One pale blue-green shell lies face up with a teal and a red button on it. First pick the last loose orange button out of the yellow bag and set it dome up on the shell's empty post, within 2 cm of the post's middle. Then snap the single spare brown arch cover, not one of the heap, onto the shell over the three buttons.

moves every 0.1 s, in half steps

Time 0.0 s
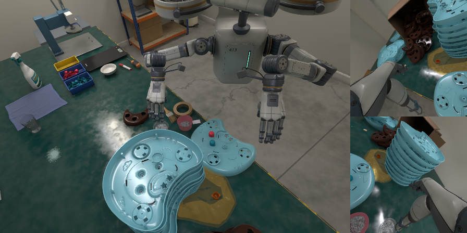C548 R469669412500600499485499401096t515488623i521606624m504606625r487607622l472604602e453653493 L562654367500600500515500599096t515512623i521394624m504394625r487393622l472396602e625634413

hold
Lm500502500
Li498500500m500519499r500511501l500502501
Li496500500m500544485r500542494l502524507
Li495500500m501555462r502563467l506554496
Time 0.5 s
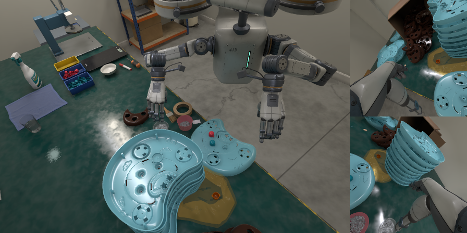C548 R469669412500600499485499401096t515488623i521606624m504606625r487607622l472604602e453653493 L562654367500600500515500599086t515512623i518395624m504428617r487423620l473411608e625634413

Lm502541456r503551448l507561468
Li498500500m502518469l505539455
Lm501504487l501511465
Lm500501494l500499484
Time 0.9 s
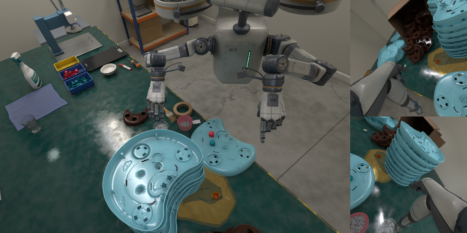C548 R469669412500600499485499401096t515488623i521606624m504606625r487607622l472604602e453653493 L562654367500600500515500599072t515512623i516395624m506456579r490461571l479462566e625634413

Lm500500495r500499495l500499494
Rm500498500 Lm500500497
Ri498500500m500481499r500489501l500498501
Ri496500500m500456485r500458494l502476507
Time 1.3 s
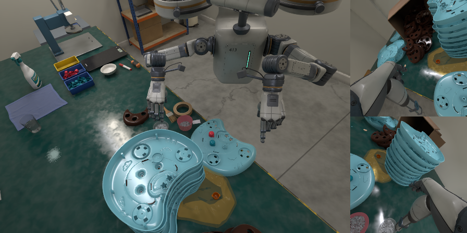C548 R469669412500600499485499401096t515488623i520606624m504594625r487599622l472602603e453653493 L562654367500600500515500599072t515512623i515394624m506456575r490460566l478461560e625634413

Ri495500500m502445462r502437467l506446496
Rm502459456r503449447l507439468
Ri498500500m502482469r502477457l505461455
Rl501489465
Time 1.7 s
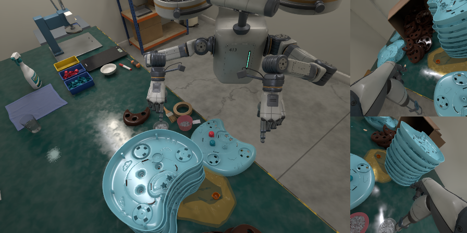C548 R469669412500600499485499401071t515488623i516605624m506544580r490540572l479537570e453653493 L562654367500600500515500599072t515512623i515394624m506456575r490460566l478461560e625634413

Rm500499494r500500496l500500486
Rm500500495r500500498l501500497
Rr500500498l501500498 L495504497500500503500
Rr500500498 L486508491498498507500t500499500i500501500
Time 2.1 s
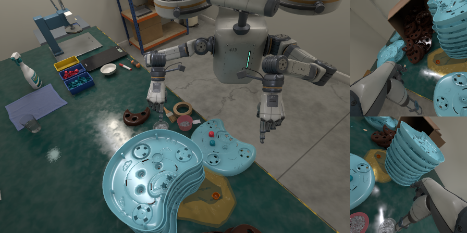C548 R469669412500600499485499401072t515488623i515605624m506543574r490540570l479538563e453653493 L562654367499600500515500599072t515512623i515394624m506456575r490460566l478461560e625634413

Rr500500498l500500498 L470516478496496517500t500488501i500511501
Rr500500498 L452526468494494527500t500488501i500512501
Rl500500499 L436536458492492534500t500485501i500515501
Rl500501499 L423542450489492539500t500487500i500514500
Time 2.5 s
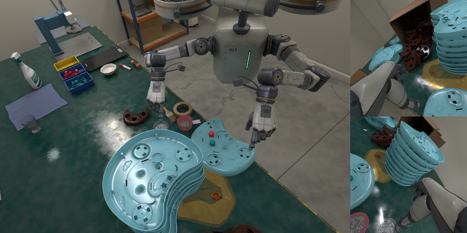C548 R469669412500600499485499401072t515488623i515605624m506543574r490539567l479538561e453653493 L550660359479598495509508599049t515497624i515410625m506456575r490460566l478461560e621640412

Rr500501499 L419544446489492542500t500487500i500514500
L418546444490490543500t500497500i500502500l500500499
L424550445491490538500t500486499i500512499m500500498r500500498l500500498
L432552445491492532500t500497500i500504500m500500499r500500499l501500500
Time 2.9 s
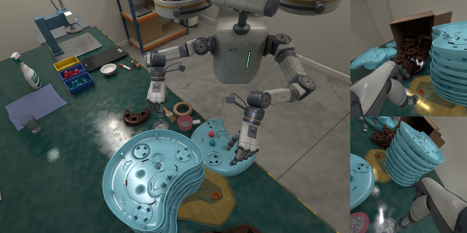C548 R469669412500600499485499401072t515488623i515605624m506543574r490540566l479539560e453653493 L532670346453587486500515599030t515484624i515423625m506456574r490460565l478461559e612651412

L446550449493496522500t500497500m500500501
L460546455496498514500t500492499i500509499m501500500l501500500
L474536467t500499500i500499500m500500501r500500501
L486524478499498501500t500501500
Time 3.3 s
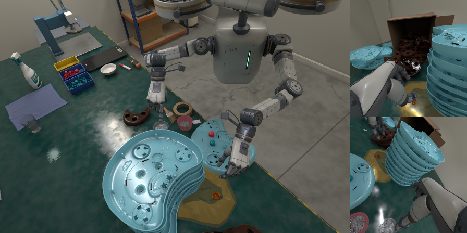C548 R469669412500600499485499401072t515488623i515605624m506543574r490540566l479539560e453653493 L524679338446583484497517598024t515480624i515427625m506456574r490460566l479461559e602656413

L495512488
L499504496
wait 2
L500500500
R500504500 L500504500
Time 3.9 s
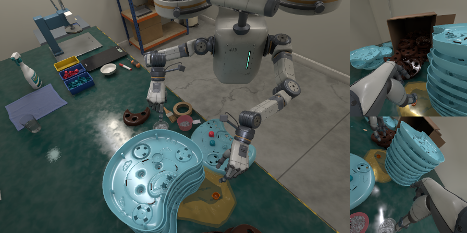C548 R469669412500600499485499401072t515488623i515605624m506543574r490540566l479539560e453653493 L523680337446582483496518598029t515484624i515423625m506456575r490460566l479461559e600656413

R500516500e500516500 L500516500e504510499
R500530500e500532500 L500532500e504526499
R500544500e500542500 L500542500e503540500
R500552500e501548504 L500552500e501550501
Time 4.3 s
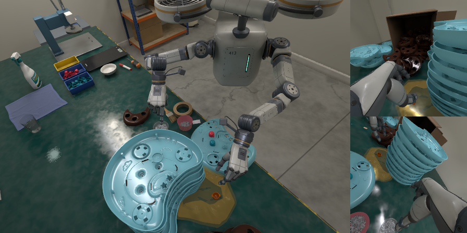C548 R469674412500600499485499401072t515488623i515605624m506543574r490540566l479539560e453659493 L523685337446582483496518598029t515484624i515423625m506456575r490460566l479461559e600661413

R500554500e501548504 L500554500e501550501
R500546500e501546501 L500548500e500546500
R500544500e500544500 L500544500e500544500
R500542500e500544500 L500542500e500544500
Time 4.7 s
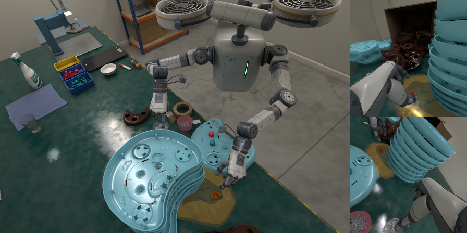C548 R469686412500600499485499401072t515488623i515605624m506543574r490540566l479539560e453669493 L523697337446582483496518598029t515484624i515423625m506457575r490460566l479461559e600671413

R499542501e500542500 L500542500e500544500
R499544501e500544500 L500542500e500544500
R500542500e500544500 L500542500e500542500
R500534500e500538497 L500534500e501538499
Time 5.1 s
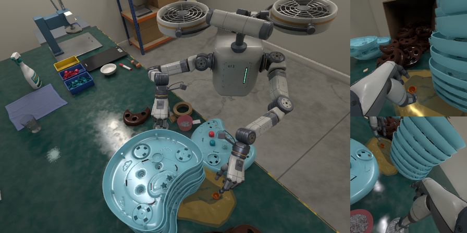C548 R469696412500600499485499401072t515488623i515605624m506543574r490540566l479539560e453678493 L523707337446582483496518598029t515484624i515423625m506456575r490460566l479461559e600681413

R500520500e499526496 L500520500e501526499
hold
hold
hold
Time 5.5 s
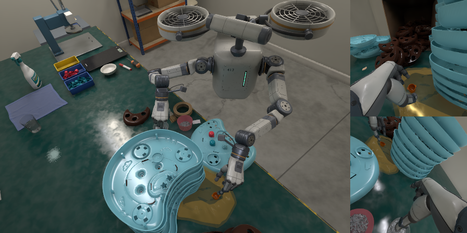C548 R469698412500600499485499401072t515488623i515605624m506543574r490540566l479539560e453681493 L523709337446582483496518598029t515484624i515423625m506456575r490460566l479461559e600684413

hold
hold
L499506496
L498514491t500499500
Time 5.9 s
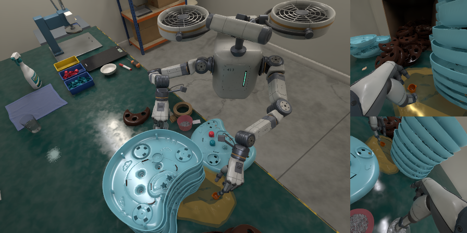C548 R469698412500600499485499401072t515488623i515605624m506543574r490540566l479539560e453682493 L523710336446583483496518598029t515484624i515423625m506457575r490460566l479461559e600684413

R500500500 L495526486t500494500i500504500m500500499r500500499
L494534478499500501500t500499500i500499500r499500500
L494538478i499500500
L497538484
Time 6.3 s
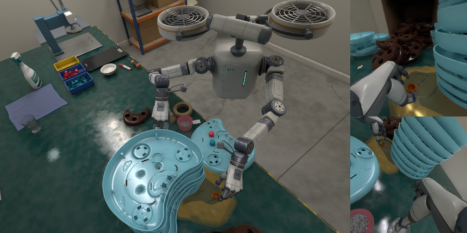C548 R469698412500600499485499401072t515488623i515605624m506543574r490540566l479539560e453682493 L522717332446582483497518598027t515482624i515424625m506456574r490460566l479461559e595685414

L498532491m500500501e483500505
L499528496e491496502
L500518497r501500500
L501512499
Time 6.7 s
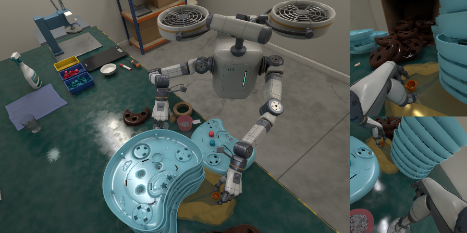C548 R469698412500600499485499401072t515488623i515605624m506543574r490540566l479539560e453681493 L522722331446582483496518598027t515482624i515424625m506457574r490460566l479461559e592685415

L500506500
hold
Li500499501l500500501
Lt499496500i500504500
Li500505500
Li500506500
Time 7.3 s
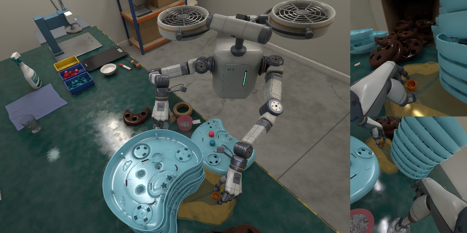C548 R469698412500600499485499401072t515488623i515605624m506543574r490540566l479539560e453681493 L522722332446582483496518598024t516481624i515427625m506457575r491460566l479461560e592685415

Lt499496500i500505500
Lt499496500i500505500
Lt499496500i500506500
Lt499496500i500505500
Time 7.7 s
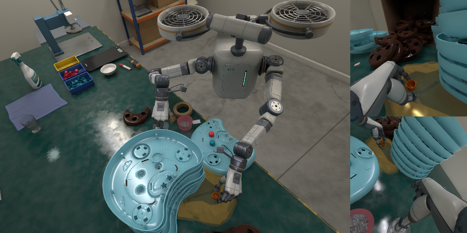C548 R469698412500600499485499401072t515488623i515605624m506543574r490540566l479539560e453681493 L522722332446582483496518598018t516478624i515433626m506457575r491460566l479461560e592685415

Lt499495500i500506500
Lt499495500i501506500
Lt499498499i500503499
Lt499492499i501508498m500500499r499500499l500500499
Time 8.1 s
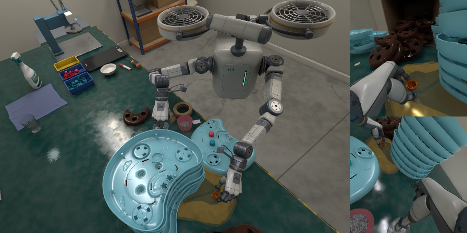C548 R469698412500600499485499401072t515488623i515605624m506543574r490540566l479539560e453681493 L522722332446582483496518598015t516477625i515437626m506457575r491460566l479461560e592685415

Lt500487497i502512496m500500497r500500497l500500497
Lt500485497i502514496l501500497
Li502513496m500500497r500500497
Lm500500497r500500497l501499497
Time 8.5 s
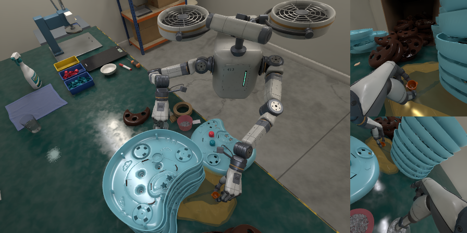C548 R469698412500600499485499401072t515488623i515605624m506543574r490540566l479539560e453681493 L522722332446582483496518598014t516476625i515439625m506456572r490460563l479461557e592685415

Lm500500497
Lm500500497r500500497l500500498
R501500499 Lm500500497r500500497l500500498
R507494499497496500500 L500496500
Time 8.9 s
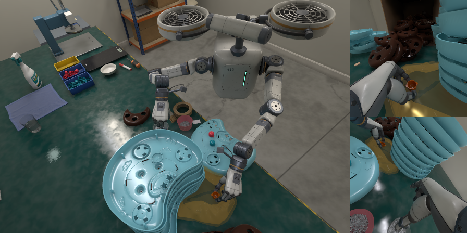C548 R470698412500600499485499401072t515488623i515605624m506543574r490540566l479539560e453681493 L522722332446582483496518598014t516476625i515438625m506456568r491460559l479460554e592685415

R514488501493490498500t500505501i500495501 L500488500m500500497r500499498l500499498e506488495
R528476502489482497500t500512501i500489501 L503470503500500503500t500487497i502511497m500500497l500499498
R541466504483476496500t500513501i500486501 L507454507501502507500t500491498i501507498m500500497r499499499
R552458504479470495500t500513500i500487500 L513440518502504517500t500492499i501506499m500499499r499498500l500499500
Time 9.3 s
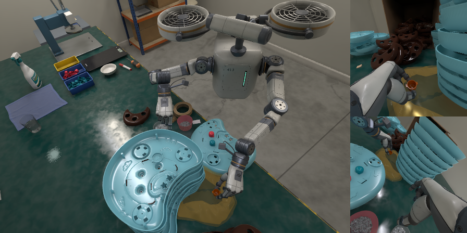C548 R477692412504599489499489401053t515500624i516592625m506543574r490540566l479539560e453683493 L523715333442580483496518598014t515476625i516438626m506456564r490459557l479459552e596683414

R558454505476466492500t500512500i500487500 L521432530501506526500m500500501l500500501
R559450503475464493500t500513500i500487500 L530430543502510538500i501508498m500500502r500499501
R558452502475464493500t500506500i500494500l500500499 L537430553502514547500t500491498i501510497e606526507
R558452502475464493500t501519498i501482498m500500498r500500498l500500498 L539432562503516554500t500490498i501511497m500499500e605532519
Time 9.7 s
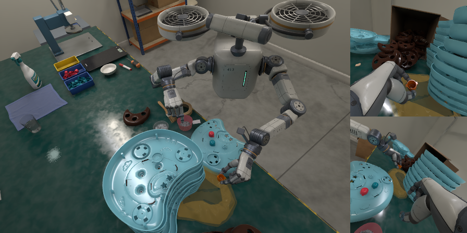C548 R490681412514595473524470408034t515513624i516579625m506543574r490540566l478539560e454688491 L529699343421560489499516599014t515476625i515438626m507456566r490458558l478459553e616686413

R559452503475464493500t500503500i500498500m500500501r500500499l501500500 L537438566504516558500t501489497i502511496m500499498r500500499l500499499e593540529
R559452503475464493500t500499500i499500500m500500501 L536446570504516561500t501487497i502512496r500499498e580550539
R558452502476464492500t499495501i499506501r500500501l500500501 L536450573503516564500t501486497i502513496m500500498e568550544
R557452500476464492500 L533452573502518565500l500500499
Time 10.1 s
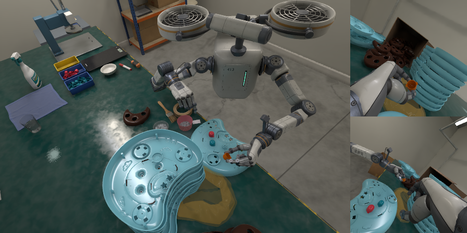C548 R503670412527588462545453424029t515516624i515576625m506543574r490540566l479539560e455691486 L535686358402520500503515599014t515475625i515438626m507455563r490457557l478458552e634696421

R557452500475464493500 L531452571502518565500
R557452500475464493500 L531452571502516565500r500500499
R557454500475464493500 L530452573503516564500
R557454500475464493500 L528452574503518564500
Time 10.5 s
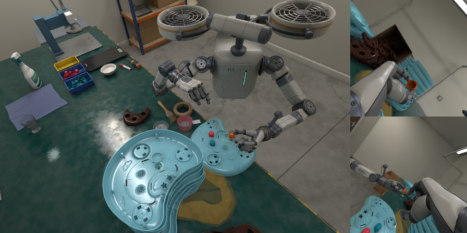C548 R514661412540580456559440446029t515516625i515577625m506543574r490540566l478539560e457692476 L541675372403478511507516598014t515475625i515438626m507455563r490457556l478459551e641705430

R557454500476464492500 L529452571502518562500
R557452500476464492500 L524452572501518564500
R558452499475464493500 L523450574502516565500
R558454499474466491500 L524450572502516565500
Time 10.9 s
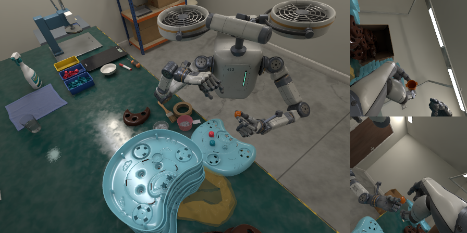C548 R529649413558568456567429479029t515516625i515577625m506543574r490540566l478539560e463692462 L548661390430432522511519597014t515475625i515438626m507455563r490457556l478459551e640713435

R555454499476466492500 L524450569502516562500
R550458499478468493500 L522454564501514555500t501488498i502511497
R545464500479472495500 L518460553502512547500t501490498i501510497
R534474499485480495500 L512472540501508534500t501491498i501509497
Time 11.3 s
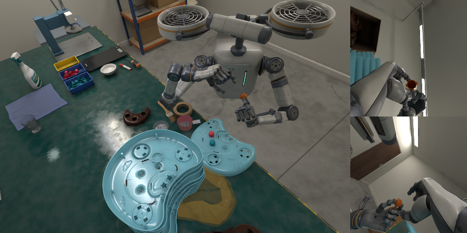C548 R539641413570559460566425503029t515516625i515577625m506543574r490540566l478539560e472690449 L553652402460412526513522597014t515475625i515437626m507455563r490457556l478459551e630721439

R520484498492488497500 L507482526500506521500t501493498i501507498m500500501r500500501l501500501
R509494498496494498500 L502492511498504510500m500500502r500501502l501500502
R503498500 Lm500501503
L499500499500500500500r500501502l500501502
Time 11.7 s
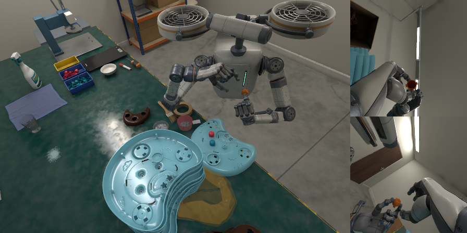C548 R542638413573556462564424511029t515516625i515577625m506543574r490540566l478539560e475690446 L555649406470408527513524596014t515476625i515438626m507456565r490458558l478459553e627723440

L500500500
hold
hold
R506502497501500499500
R512508495501498499500t500501500i500499500
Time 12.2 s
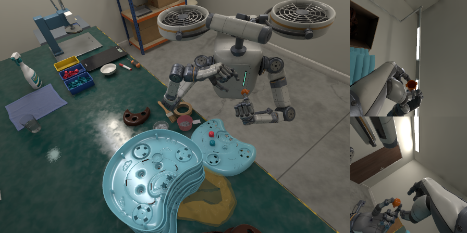C548 R543638413573556462564424510029t515516625i515577625m506543574r490540566l478539560e475690446 L555649406470408527513524596014t515476624i515438626m507456566r490458559l478460554e627723440

R522514491503496497500
R529518490503494497500
R533520489503494497500
R532520488503496497500
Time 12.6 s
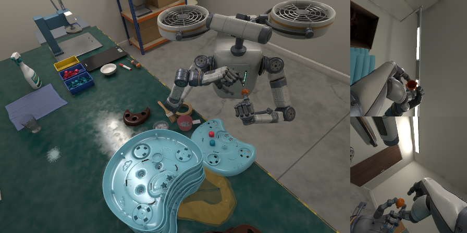C548 R548642411576556466562422511028t515517625i515576625m506543574r490540566l478539560e478693444 L555649406470408527513524596014t515476624i515438626m507456566r490458559l478460554e627723440

R528518489
R522516491
R514510495
R509506495
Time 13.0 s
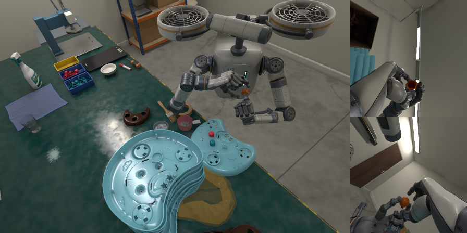C548 R553645409576555467561422511028t515517625i515576625m506543574r490540566l478539560e481695444 L555649406470408527513524596014t515476624i515438626m507456566r490458559l478460554e627723440

hold
hold
Rt500506500i500495500
hold
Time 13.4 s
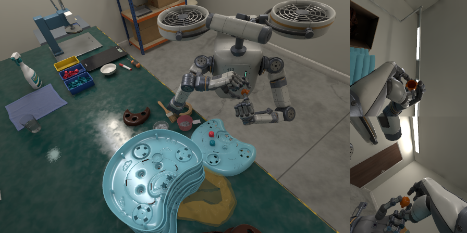C548 R554645408576555467561422511028t515517625i515576625m506543574r490540566l478539560e481695443 L555649406470408527513524596014t515476624i515438626m507456566r490458559l478460554e627723440

Ri500495500
Rt500505500i500495500
Rt500505500i500495500
Rt500505500i500495500
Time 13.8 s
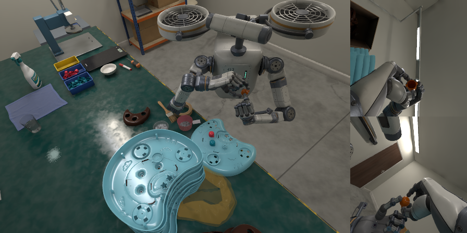C548 R554645408576555467561422511016t515525625i515569626m506543574r490540566l478539560e481695443 L555649406470408527513524596014t515476624i515438626m507456566r490458559l478460554e627723440

Rt500505500i500495500
Rt500505500i500495500
Rt500503499i500496499
Rt501507498i501493498m500500498r500500498l501500498
Rt501512496i501489496m500500497r500500497
Ri501489497m500500497l501500497
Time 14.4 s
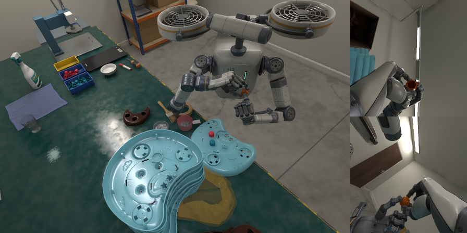C548 R554645408576555467561422511012t515528624i515566625m506544573r490540565l479539558e481695443 L555649406470408527513524596014t515476625i515438626m507456566r490458559l478460554e627723440

Rt501513497i501488497m500500497r500500497
Rt501512497m500500497r500500497l501500497
Ri502488497m500500497r500500497
Rm500500497r500500497l500500498
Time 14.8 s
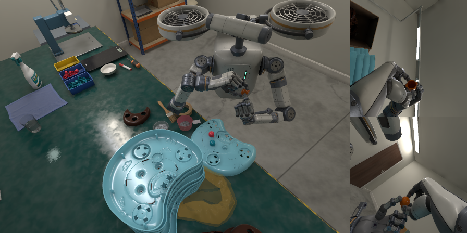C548 R554645408576555467561422511011t515528624i515566625m506544569r490540561l479539555e481695443 L555649406470408527513524596014t515476625i515438626m507456566r490458559l478460554e627723440

Rm500500497r500501497l500500498
hold
Rm500500497r500501498l500501498
Lt500494499i500505499m500500501
Lt500498500i500502500
Rm500501498r500501499l500501499 Lt500501500i500499500m500500499
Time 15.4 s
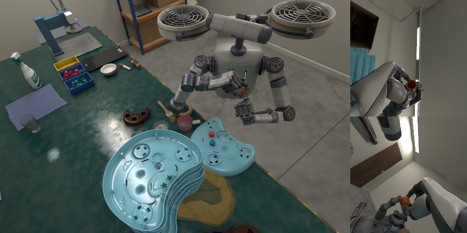C548 R554645408576555467561422511012t515528624i515566625m506544564r490541557l479540552e481695443 L555649406470408527513524596015t515477625i515437626m507456566r490458559l478460554e627723440

Lt500503500i500497500m500500499
Lt500505500i500495500
Rr499501499l500501499 Lt500507500i500490500m500501503r500500502l500500502
Lt500502500m500502504r500500503
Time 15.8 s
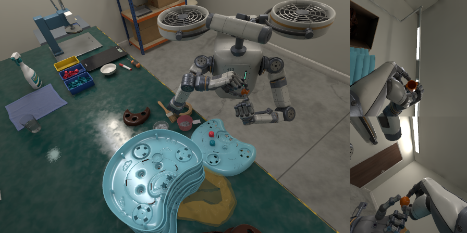C548 R554645409576555467561422511012t515528624i515566625m506545563r490542556l478542551e481695443 L555649406470408527513524596024t515482625i515429626m507457567r490458560l478460555e627723440

Lt500499500i500495500m500500506r500500504
Lm499499506l500500502
hold
Lr500500502
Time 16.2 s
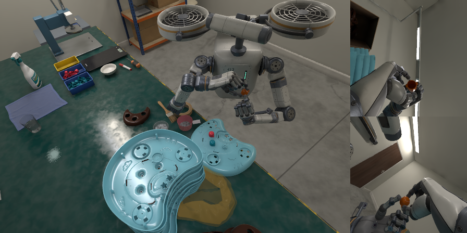C548 R554645409576555467561422511012t515528624i515566625m506545563r490542556l478542551e481695443 L555649406470408527513524596024t515480625i515426626m506457573r490458563l478460557e627723440

L500502500l501500502
L503504497t500499500
R497498503 L513510494r500501501
R490494504 L523516490499500499500l500501501
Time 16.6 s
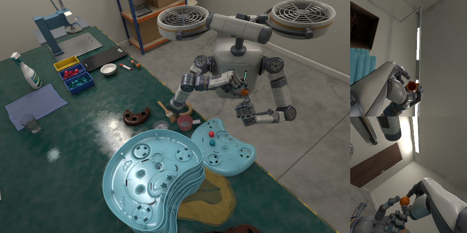C548 R553645409576555467561422511012t515528624i515566625m506545563r490542556l478542551e481695444 L556650405470408527513524596024t515480625i515426626m506457574r490459565l479460559e628723440

R481498503503500503500 L532522485495500491500r500501501
R477508499507502510500 L536524481488500484500t500494500i500507500
R477532489512504522500 L537522478480498472500
R479556476518506532500 L532518479471498459500t500494499i500507499
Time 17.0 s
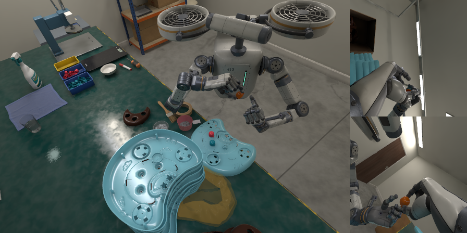C548 R548650407569565469570429505012t515528624i515566625m506545563r490542556l478542551e478693445 L563656401455418536517532593016t516475625i515432626m506457574r490460566l478461559e641716439

R482580465523508541500 L530514479466500450500t500495499i500507499
R484598458527508548500 L528510478462500445500t500495500i500506500
R485602457528508550500 L525508477461498444500
R486604454527510551500 L524508479459498442500t499497500i500505500
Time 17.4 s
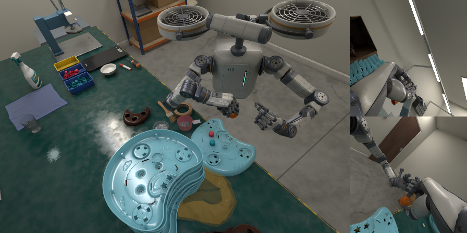C548 R544672399539590481590458488012t515528624i515566625m506545563r490542556l478542551e476688444 L569660397428456554533547582007t516470624i516438626m506457574r490460566l478461559e656697436

R488604454526510550500 L522508480459498442500t499496500i500506500
R490604456526508547500 L521508481461498441500t500495500i501506500
R491600463523506541500 L521508481461500441500t500496500i501506500
R492590473515506532500 L519508483459500442500t500495500i501506500
